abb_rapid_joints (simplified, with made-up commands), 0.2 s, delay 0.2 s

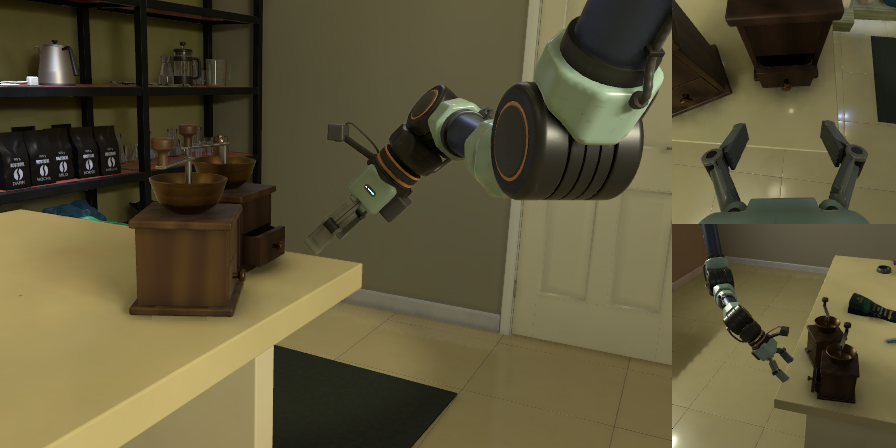R joints -37 29 67 38 -75 -63, 383 466 53, -10 67 -74, 99 14 0, 89. Torso joints 479. Base. Camera -424 31 276, 87 45 -21, 47 -88 3
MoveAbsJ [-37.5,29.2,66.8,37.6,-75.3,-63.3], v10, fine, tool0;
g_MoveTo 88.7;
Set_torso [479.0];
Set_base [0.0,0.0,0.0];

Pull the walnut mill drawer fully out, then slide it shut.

MoveAbsJ [-40.5,33.7,55.9,38.3,-68.0,-65.3], v300, fine, tool0;
g_MoveTo 33.9;
Set_base [-0.2,0.0,0.0];
